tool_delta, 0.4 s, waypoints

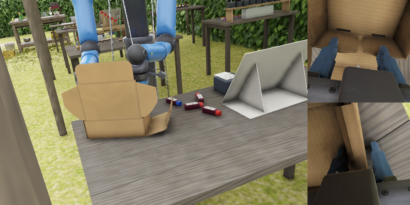R -310 514 1038, 0 100 -5, -99 0 10, 40. L -88 446 1009, 0 100 -1, 14 1 99, 68. Base. Camera 536, -4 39 92, 99 11 0

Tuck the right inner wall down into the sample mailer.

R501507502500502500468 L499499506499501498501 B500500500
